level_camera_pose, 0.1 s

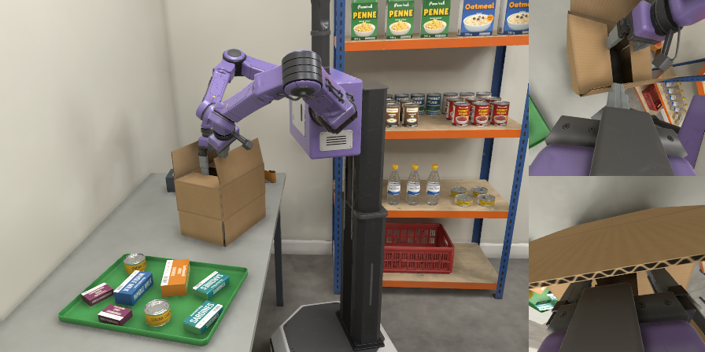R -213 548 1597, 0 100 0, 52 0 85, 94. L -155 445 1438, -12 74 66, 68 -42 60, 0. Base. Camera 777, -2 35 94, 100 4 0
R447637649500600500552500585094 L461611609488574566568458560000 B500500500

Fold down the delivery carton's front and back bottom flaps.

L453614614487574567568458560000
